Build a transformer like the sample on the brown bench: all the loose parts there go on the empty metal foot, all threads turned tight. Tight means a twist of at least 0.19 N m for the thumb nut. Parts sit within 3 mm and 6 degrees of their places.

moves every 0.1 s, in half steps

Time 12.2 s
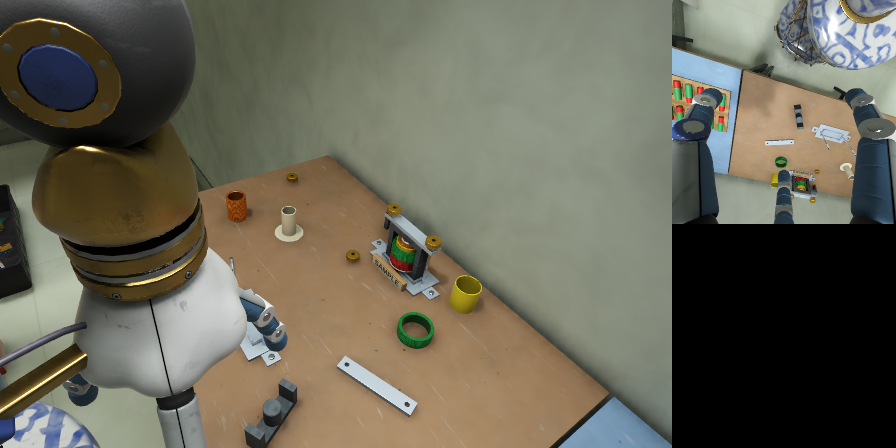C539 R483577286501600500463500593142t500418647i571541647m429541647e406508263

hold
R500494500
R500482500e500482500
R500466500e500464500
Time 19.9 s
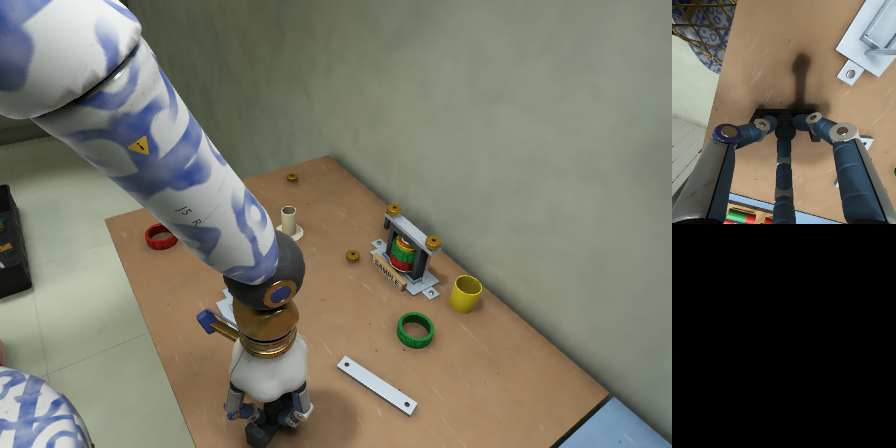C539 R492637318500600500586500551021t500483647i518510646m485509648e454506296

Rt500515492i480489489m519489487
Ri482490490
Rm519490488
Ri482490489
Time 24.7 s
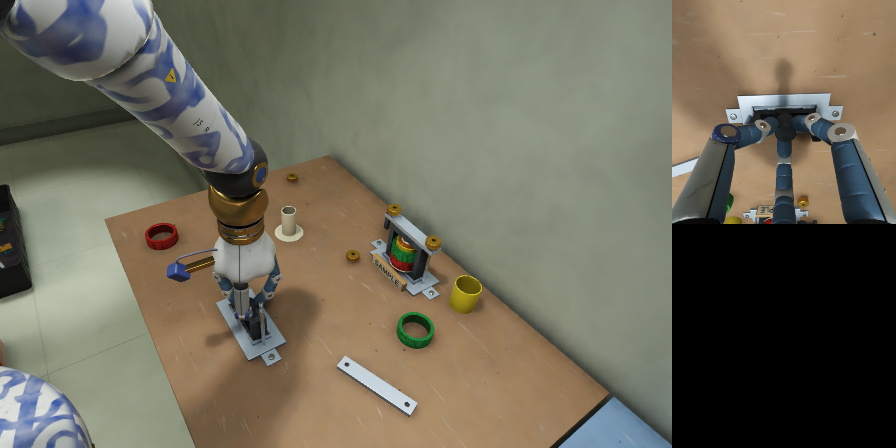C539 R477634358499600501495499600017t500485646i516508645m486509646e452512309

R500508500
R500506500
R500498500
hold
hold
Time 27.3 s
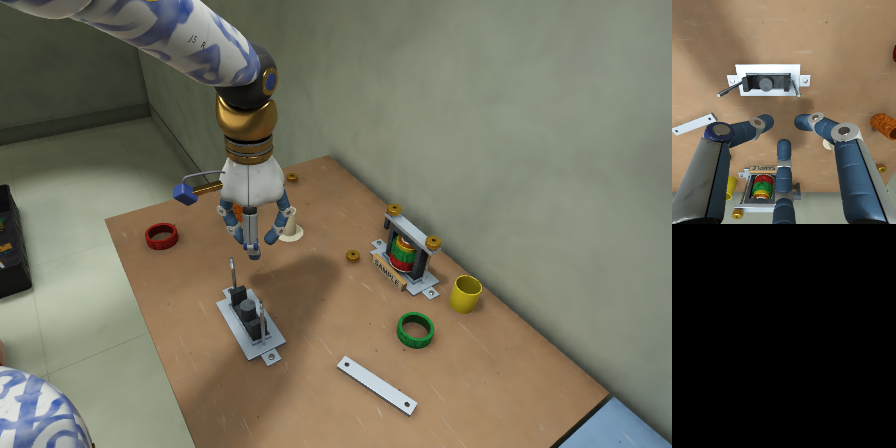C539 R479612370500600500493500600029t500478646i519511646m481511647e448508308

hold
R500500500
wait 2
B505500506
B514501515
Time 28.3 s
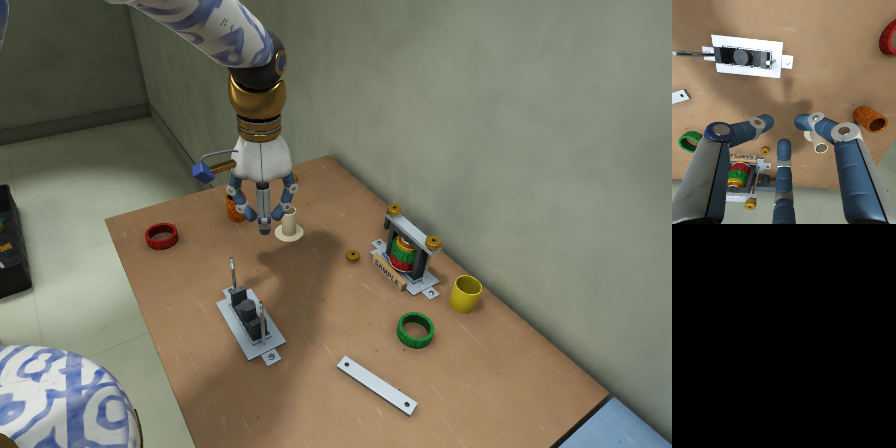C539 R480612386500600500482500598029t500478646i519511646m481511647e455508319

B536503539
B532503535
B525502527
B516501518
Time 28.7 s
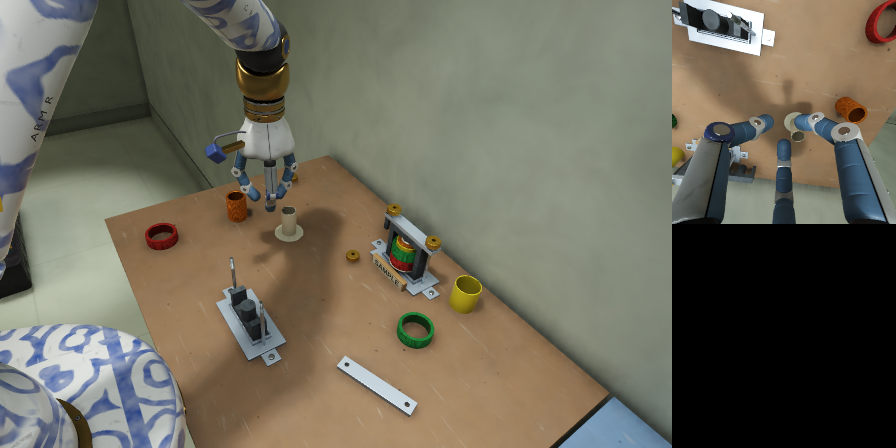C539 R480612399500600500473500596029t500478646i519511646m481511647e461508331

hold
hold
hold
hold
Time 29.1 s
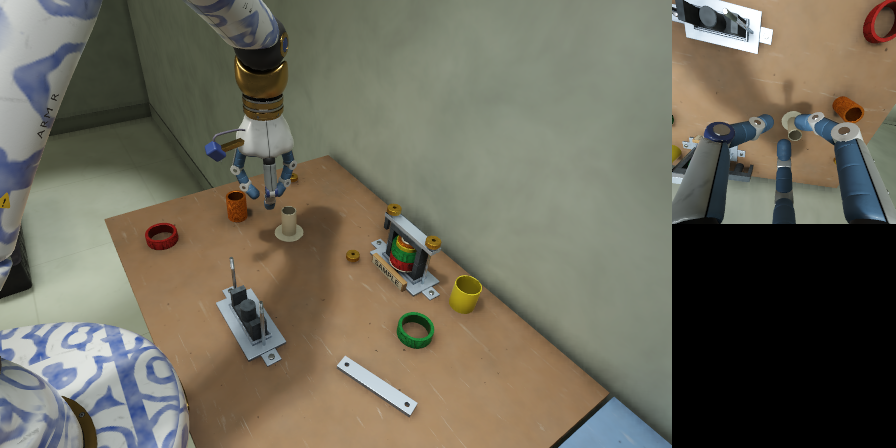C539 R479612400500600500472500596029t500478646i519511646m481511647e462508332

R501498502t500499500i501500500m499500500
R501488504500502500500t500496500i504502500m496502500
R506480511500506500500
R517488528500512500500
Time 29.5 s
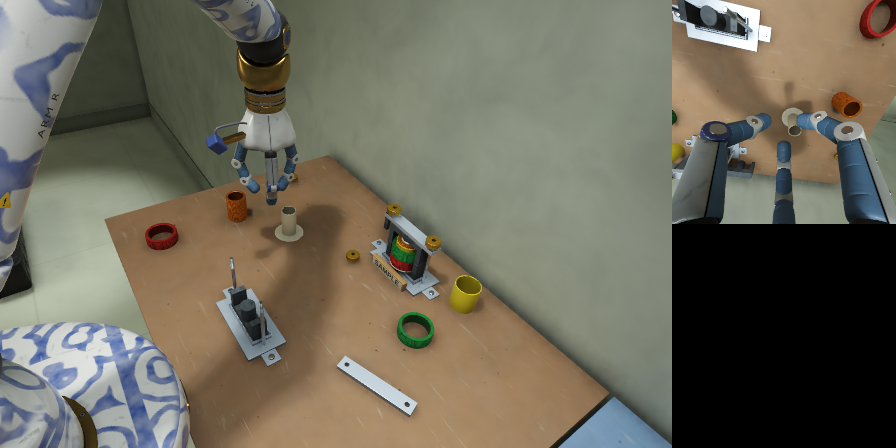C539 R480609401500600500475500597036t500474646i523513646m478513647e461508332

R526502548500516500500
R532522561500518500500
R534538561500520500500
R525548545502518499500
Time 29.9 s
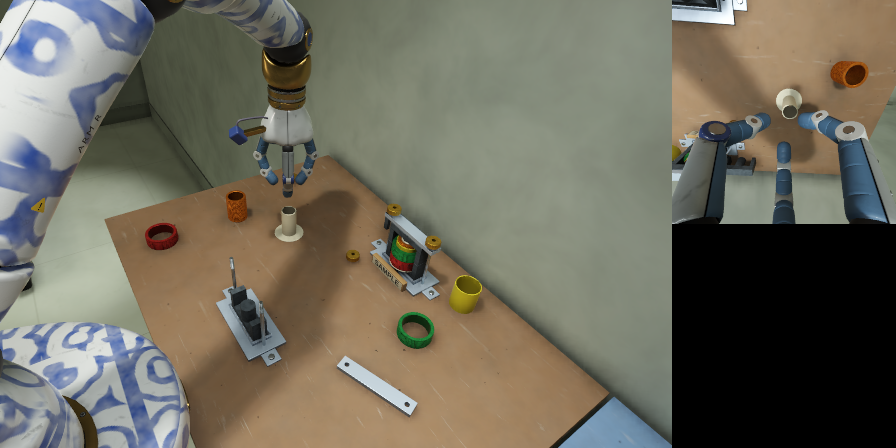C539 R487615413499600499488501599037t500474646i523513646m477513647e465518342

R512552525502512499500
R506546511502506499500
R503536501
R500524500
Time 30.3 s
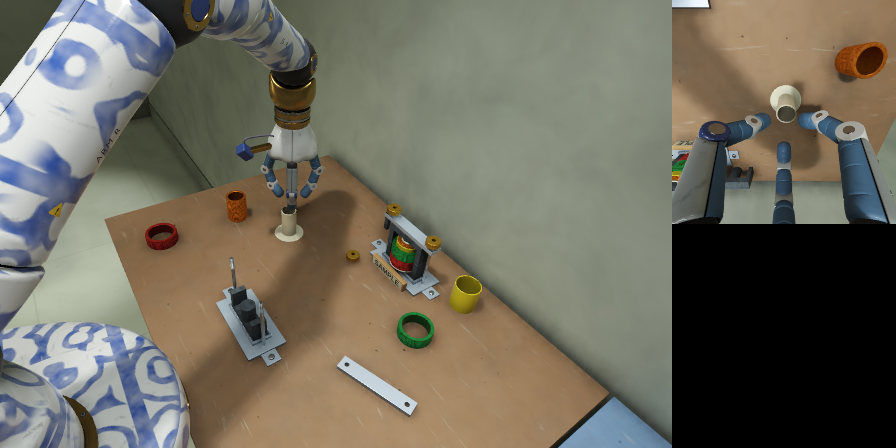C539 R488624416499600500492500600037t500474646i523513646m477513647e467524347

R499516498
R500510500
R500506500
hold
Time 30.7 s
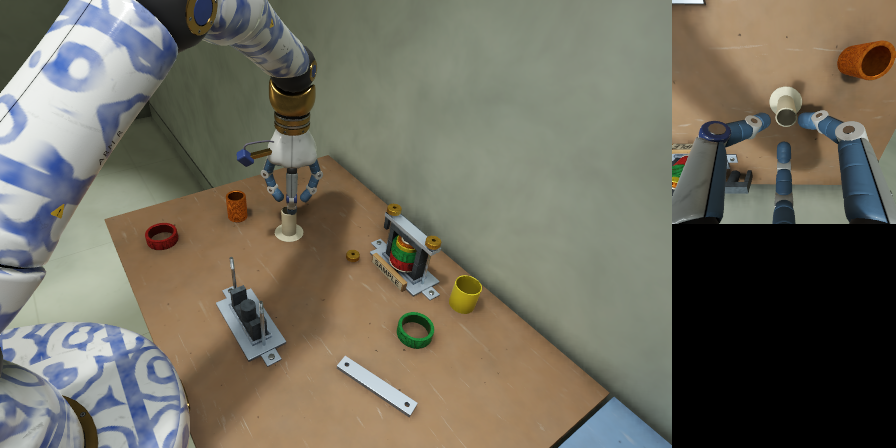C539 R488626416499600500492500600037t500474646i523513646m477513647e467525347

hold
hold
R496502499499502498500
R494506500
R494512500
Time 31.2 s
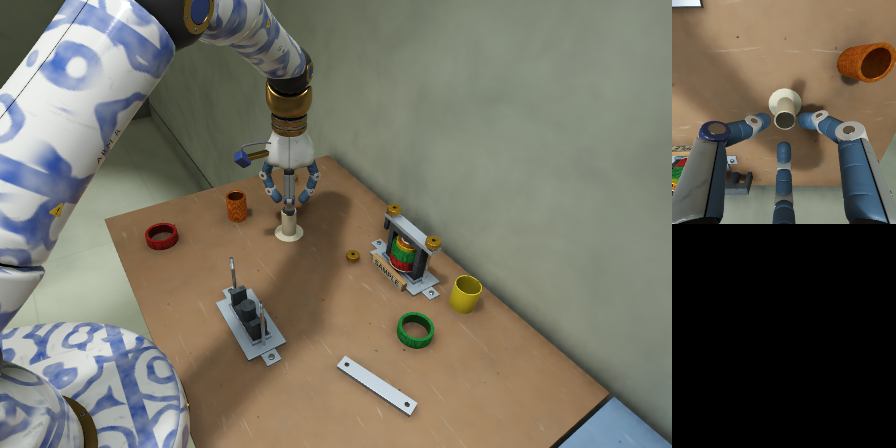C539 R487627416500600500493500600037t500474646i523513646m477513647e467525348

R496516499
R497522499
R500526500
R500524500
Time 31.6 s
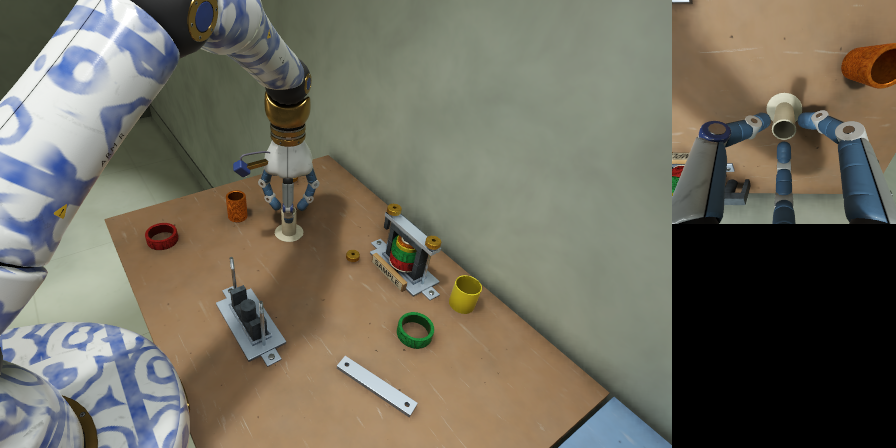C539 R487631416500600500493500600037t500474646i523513646m477513647e467527349

R500518500
hold
hold
hold
Rt500505500i496498500m505497500
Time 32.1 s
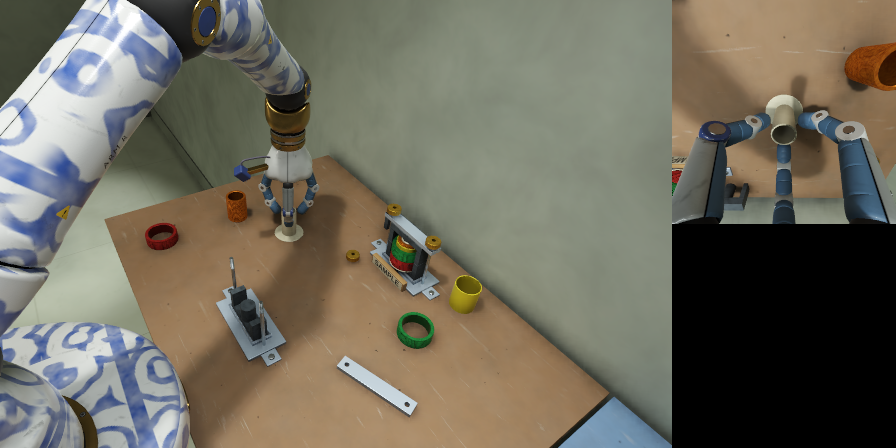C539 R487633416500600500493500600037t500474646i523513646m477513647e467528350

hold
Rt500505500i496498500m505497500
Rt500505500i496498500m505497500
Rt500505500i496498500m505497500
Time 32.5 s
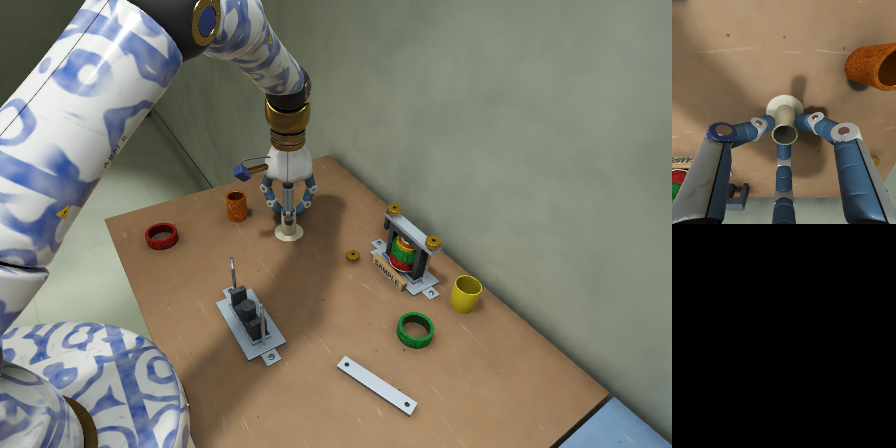C539 R487633416500600500493500600026t500480647i519511647m482510647e467528350

Rt500501500i499499500m502499499
Rt500503498i495497498m506497497
Rt500507496i491494495m510494494
Rt500509496i489493494m512493494
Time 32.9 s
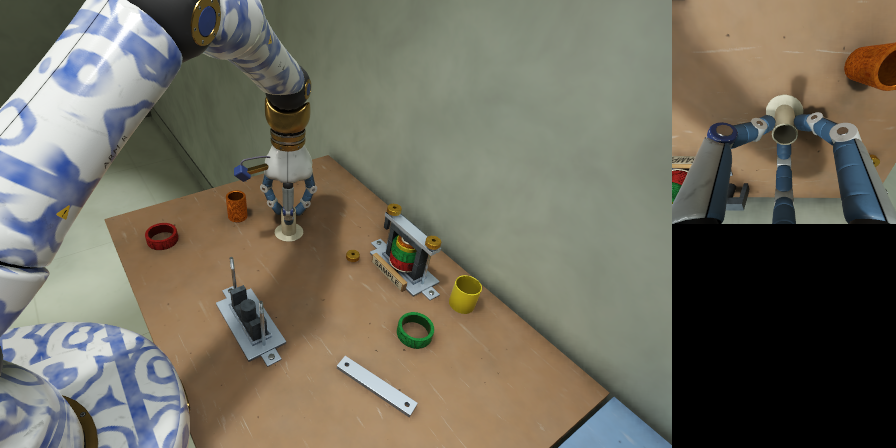C539 R487633416500600500493500600024t500480646i518511646m483510646e467528350

hold
Ri490494495m510494495
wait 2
R500492500
R499484498
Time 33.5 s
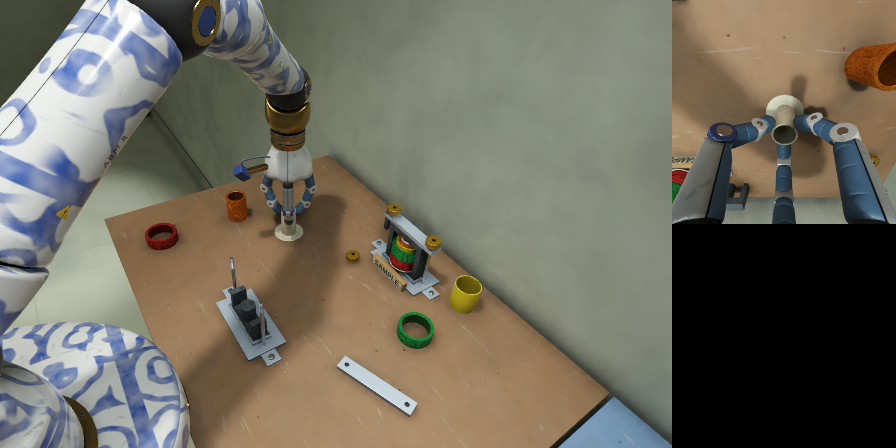C539 R487633416500600500493500600024t500480646i518510646m483509646e467528350

R499472492
R498460482
R495452464
R491448444
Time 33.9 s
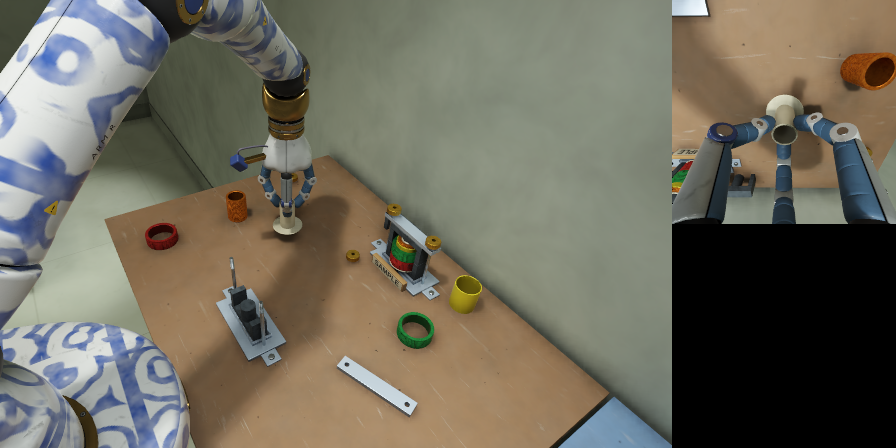C539 R486626413500600500493500600024t500480646i518510646m483509646e466521345

R488446428
R486444416
R485446412
R484448411
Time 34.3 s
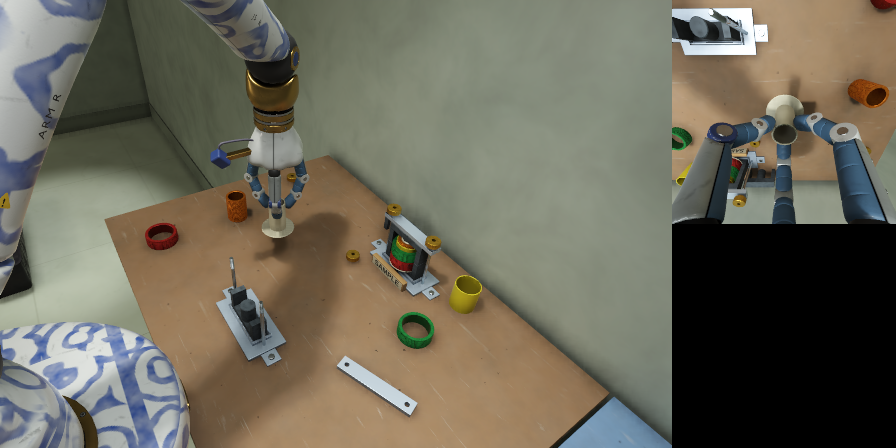C539 R483614395501600501493499600024t500480646i518510646m483509646e461507330

R486448410
R486450408
R485454406
R483464407499498503500
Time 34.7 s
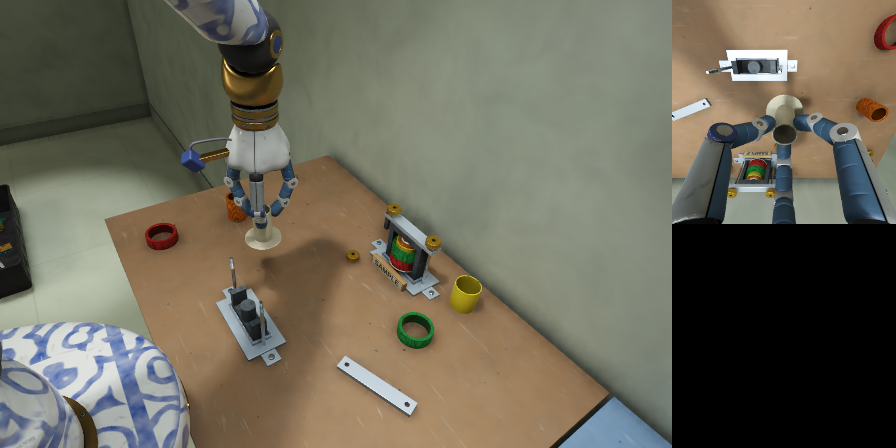C539 R480603376501600501493499600024t500480646i518510646m483509646e453496313

R484494409
R486526416
R491550446
R496560474
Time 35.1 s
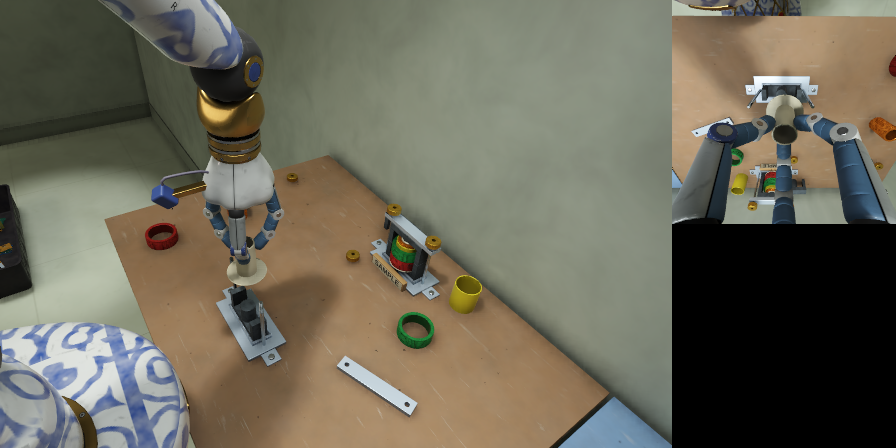C539 R477607359500600501492499600024t500480646i518510646m483509646e447493305

R499556492
R499542498
R500528500
R500520500
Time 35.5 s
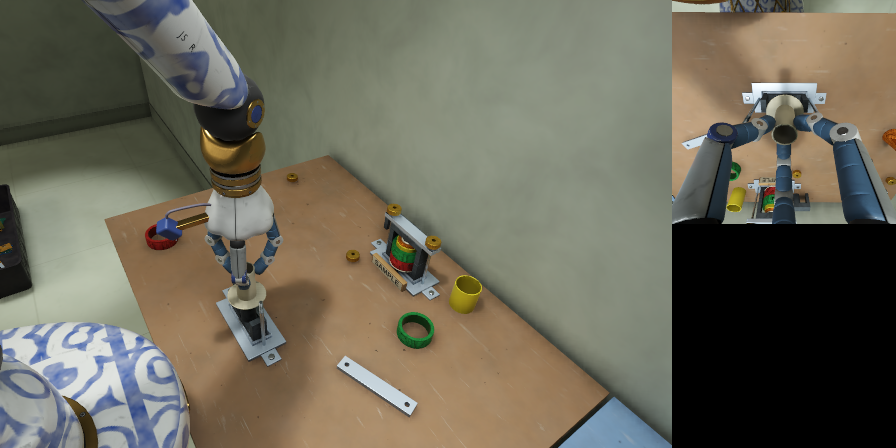C539 R477617358500600500492500600024t500480646i518510646m483509646e452495309

R500512500
R500506500
hold
hold
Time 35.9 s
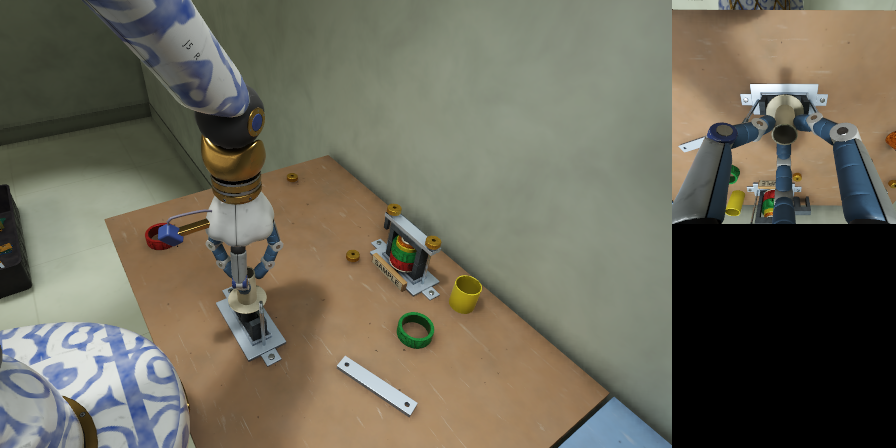C539 R477619358500600500492500600024t500480646i518510646m483509646e453495311

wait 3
R502502499
R502504499
R501508497
R499508498498500501500
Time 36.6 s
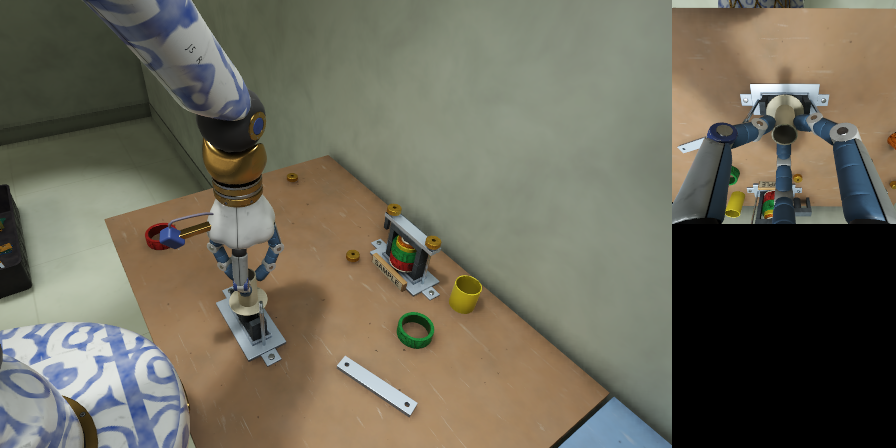C539 R477620358500600500492500600024t500480646i518510646m483509646e454496311

R499508498
R500510500
R500510500
R500510500
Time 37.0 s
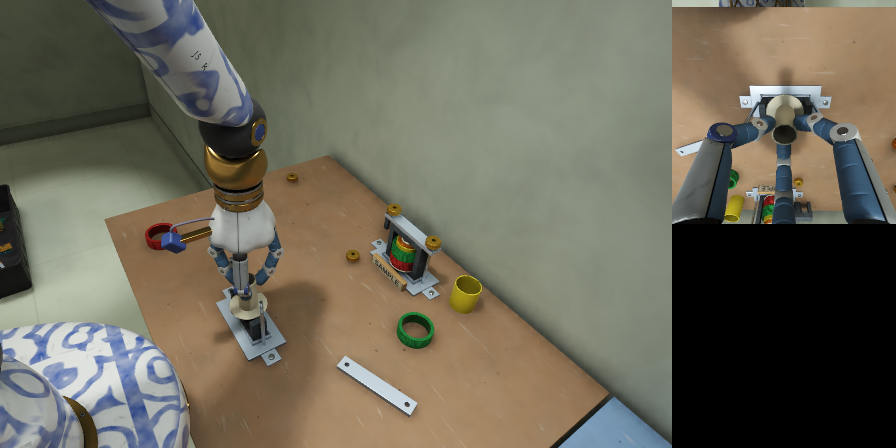C539 R477622358500600499492501600024t500480646i518510646m483509646e455496313

R500510500
R500510500
R500510500
R500510500t500506497i494495497m506496497
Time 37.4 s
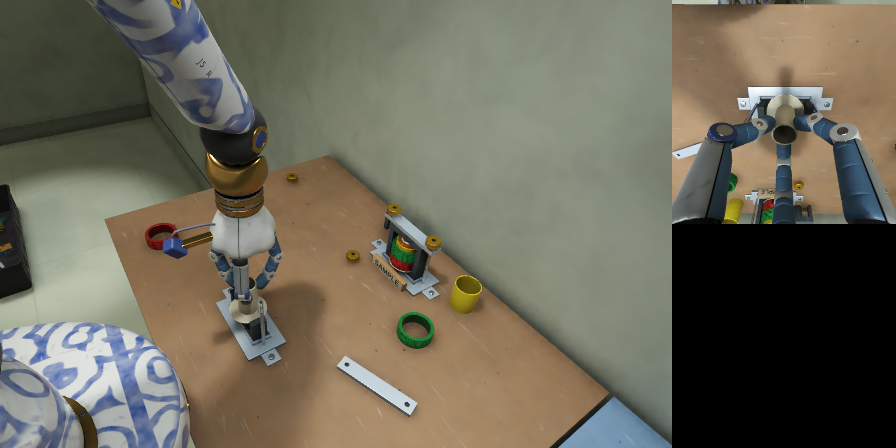C539 R477625358500600499492501600024t500480646i518510646m483509646e456497314

R500510500
R500512500
R500512500
R500510500
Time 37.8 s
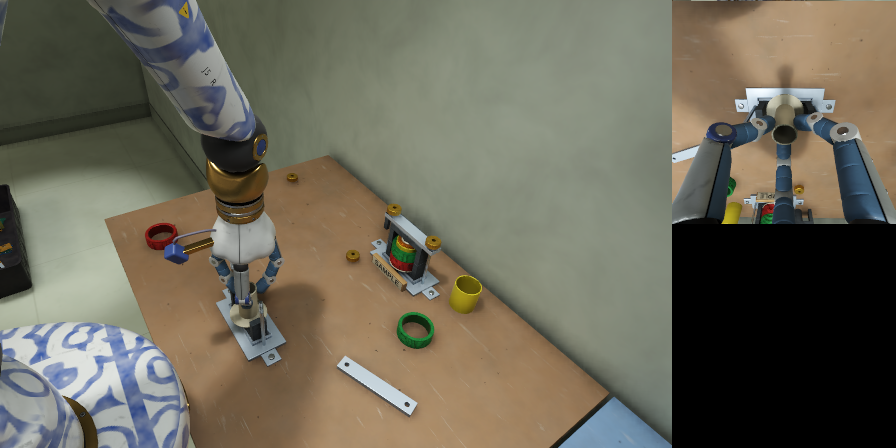C539 R477627358500600499492501600024t500480646i519510646m483510646e458498316

R500510500
R500510500
R500510500
R499510498
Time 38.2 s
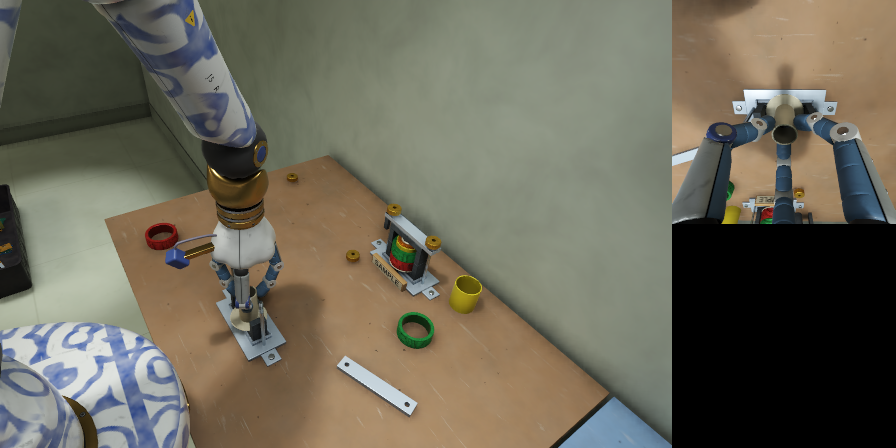C539 R477629358500600499492501600024t500480646i519510646m483510646e459499317

R499508498
R500500500
Rt500507497i491495496m508495497
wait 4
Rt500507498m507495497
R502500499t500503499i496497499m504498499
R502498499t500499500i500500501m500500501
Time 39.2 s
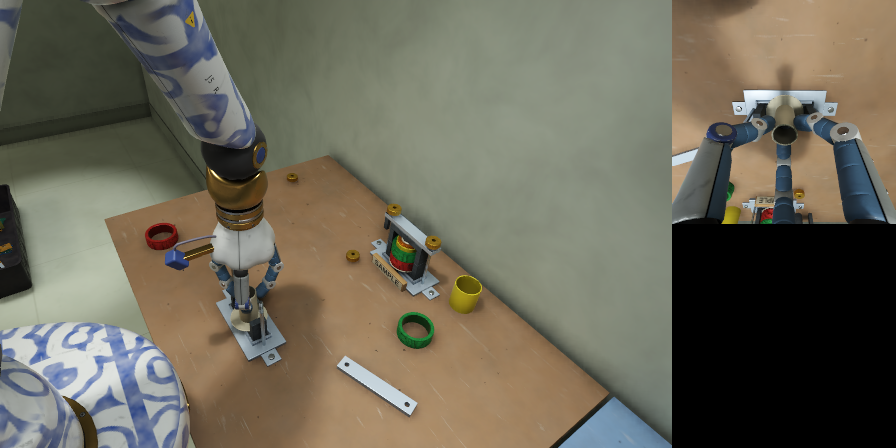C539 R477629358500600499492501600024t500480646i519510646m483510647e459499318

Ri501500500m499500500
R500498500t500498499i501501499m499501499
R500496500t500498500i502501499m498501499
R500494500t500497500m497501500
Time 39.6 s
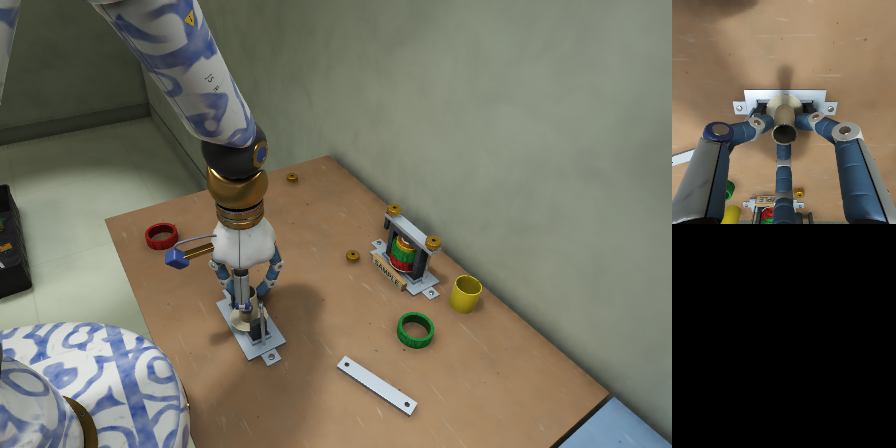C539 R477629358500600499492501600028t500478646i520511646m482510647e458499317

R500488500t500498500i502501500m497501500
R500478500i501501500m497502500
R500462500t500499500
R499446504t500499501
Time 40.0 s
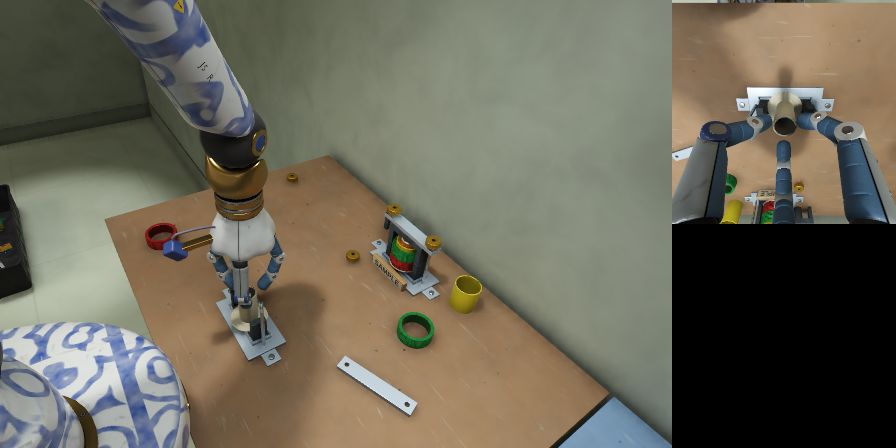C539 R477624358500600499492501600034t500476646i522512646m479512646e456497314

R493434525i500500501
R488432550
R482452577
R476476598
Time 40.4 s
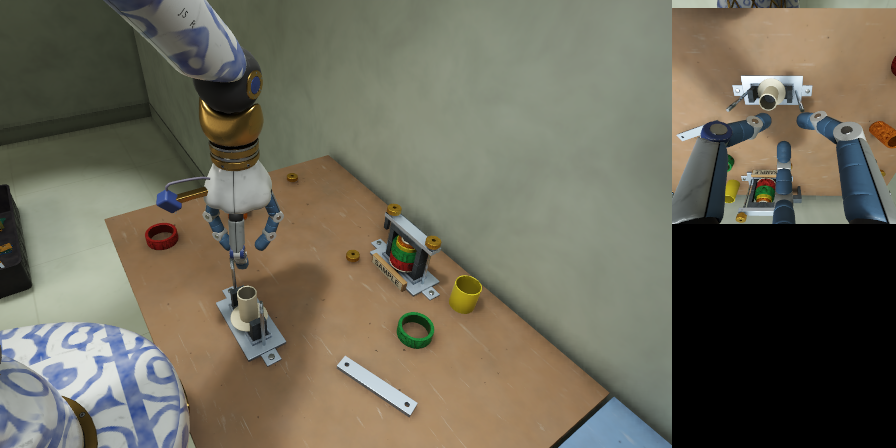C539 R475611368500600499492501600035t500475647i522513647m478513646e452495312

R474496605500500500500
R474506605
R474510605
R474512605
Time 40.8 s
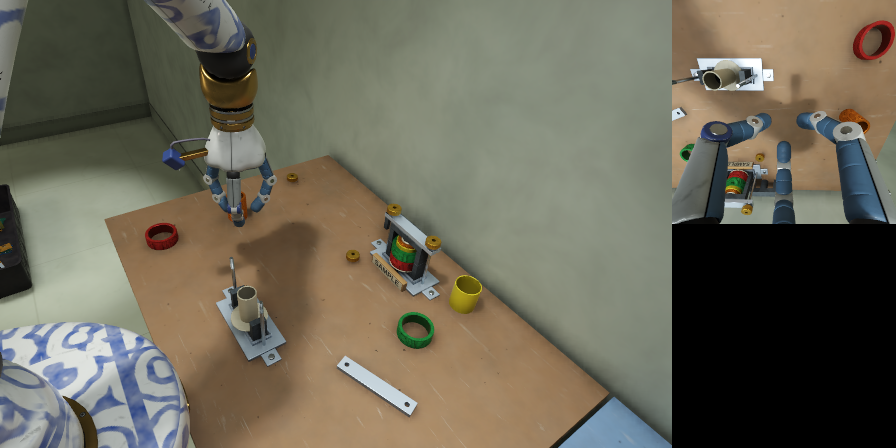C539 R470611390500600498492501600035t500475647i522513647m478513646e455502326

R472512605
R472514605
R474516605504500499500
R477522600
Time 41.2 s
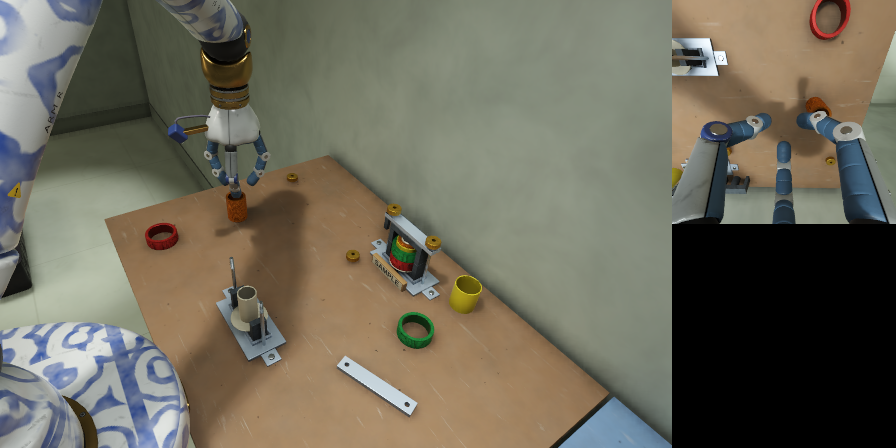C539 R464614412500600499492501600035t500475647i522513647m478513646e456513342

R480530584
R484538562
R491542532502500499500
R499540511
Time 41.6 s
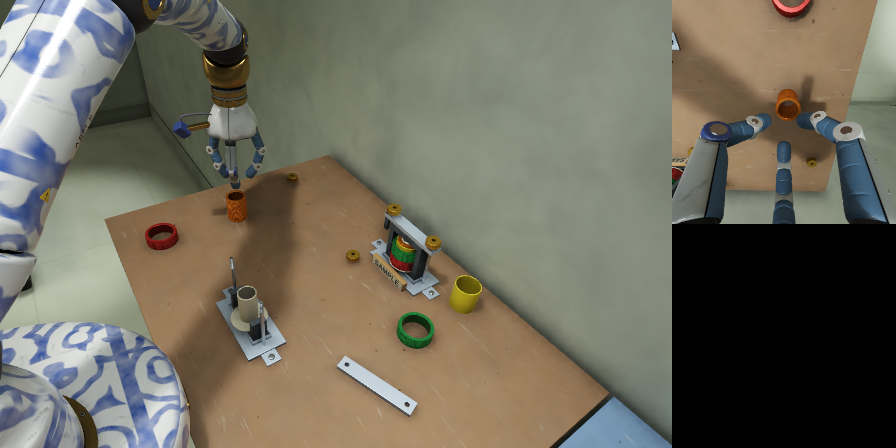C539 R461621426500600499493501600035t500475647i522513647m478513646e455525353

R501532502
R502522499
R501512497
R501506497
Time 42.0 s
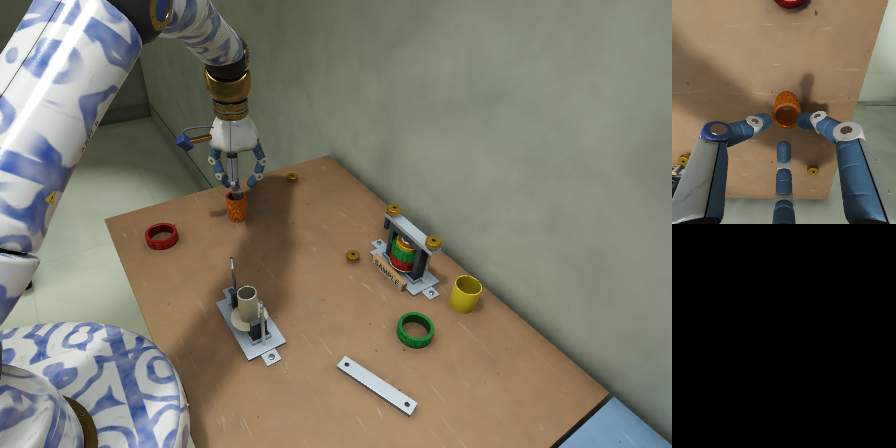C539 R461626426500600499493501600035t500475647i522513647m478513646e455527354

R500502500
hold
R500500500
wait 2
R496502499t500495500i505503500m495503500
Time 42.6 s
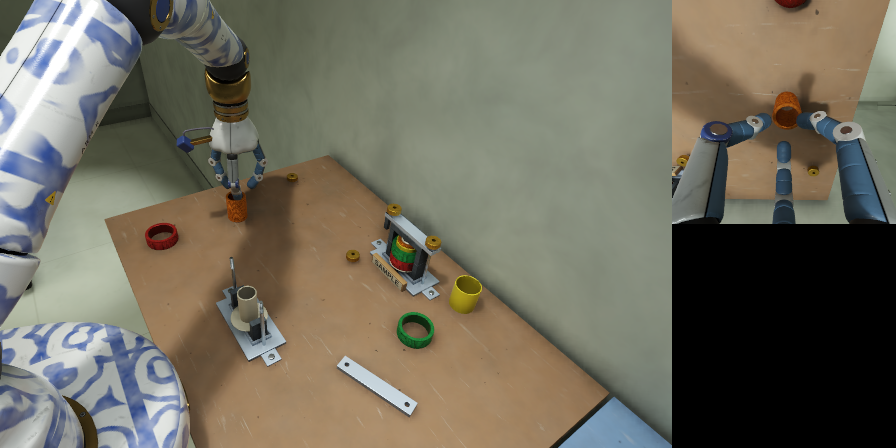C539 R461627426500600500493500600035t500475647i522513647m478513646e455527354

R489506499t500493500i506504500m494504500
R489510499m495503500
R494514500
R497520499
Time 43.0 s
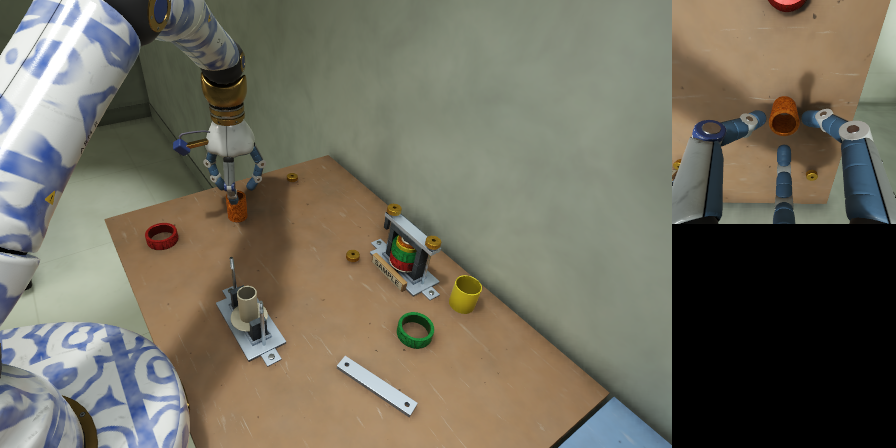C539 R459629426500600500492500600048t500468647i528516647m473516646e455528355

R499524498
R500522500
R500516500
R500508500
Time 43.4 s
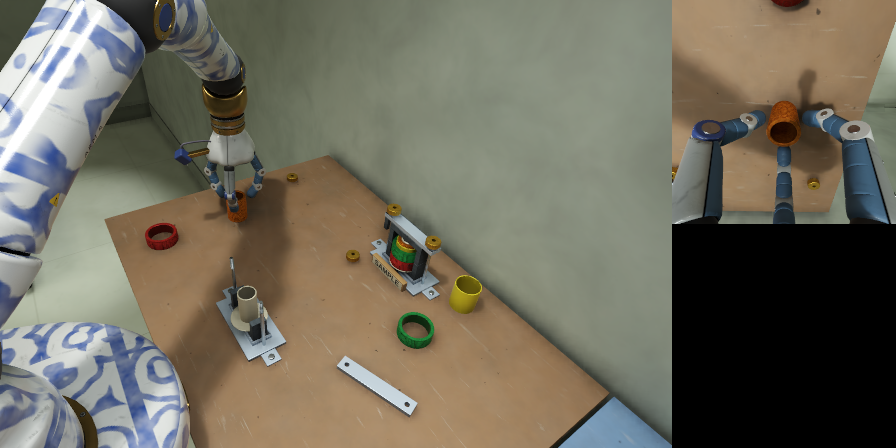C539 R459633426500600500493500600048t500468647i528516647m472516646e455530356

hold
hold
Rt500503500i497498500m502499500
Rt500505500i495497500m504498500
Rt500505500
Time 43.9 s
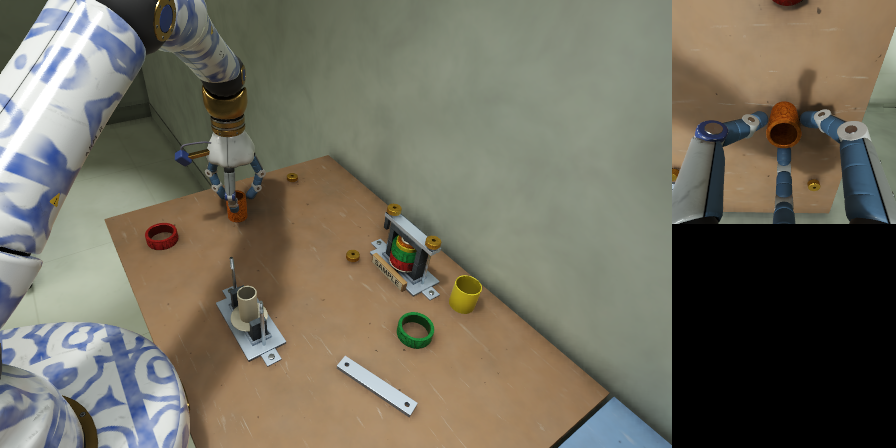C539 R459634426500600500493500600042t500471647i525515647m475515646e455530356

Rt500505500i495497500m504497500
Rt500505500i495497500m504497500
Rt500501500i499499500m504497500
Rt500502499i497498499m501499500
Rt500507497i491495496m507496497
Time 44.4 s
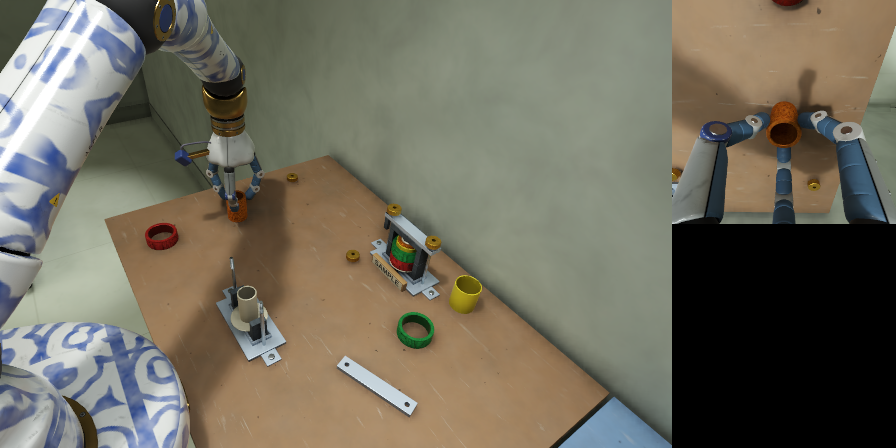C539 R459634426500600500493500600037t500473647i523513647m477513647e455530356

Rt500512495i485491493m513493494
Rt500513495i484491492m514492493
Ri485491493
Rt500510497i488492495m511494496
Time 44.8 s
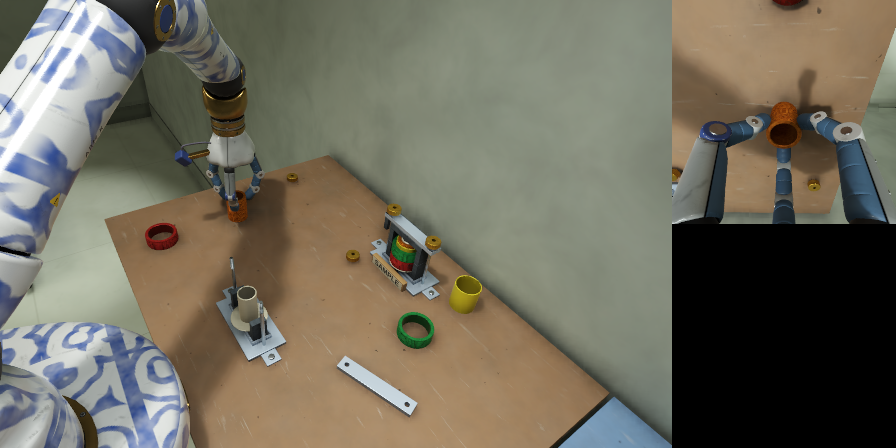C539 R459634426500600500493500600034t500475646i521513647m478512646e455530356

hold
hold
R500490500m511494495
R499482498
R503468489
